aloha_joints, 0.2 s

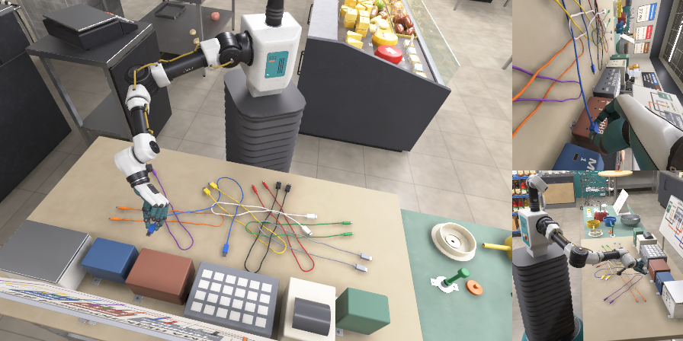R joints -8 77 91 105 -27 -93, 494 -564 96, 61 -37 -70, 51 86 0, 3, tips 15 35 124, 15 61 125, 7 45 63, -10 43 56, -22 42 51. Torso joints 328. Base. Camera 1012 -443 910, -60 26 -75, 32 94 7
[-0.146, 1.346, 1.585, 1.828, -0.470, -1.631, 0.03, 0.015, 0.035, 0.124, 0.015, 0.061, 0.125, 0.007, 0.045, 0.063, -0.010, 0.043, 0.056, -0.022, 0.042, 0.051, 0.328, 0.000, 0.000, 0.000]

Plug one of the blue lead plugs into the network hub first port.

[0.017, 1.217, 1.380, 1.870, -0.658, -1.842, 0.00, 0.017, 0.054, 0.117, 0.019, 0.041, 0.117, 0.007, 0.045, 0.063, -0.010, 0.044, 0.056, -0.022, 0.042, 0.050, 0.327, 0.000, 0.000, 0.000]
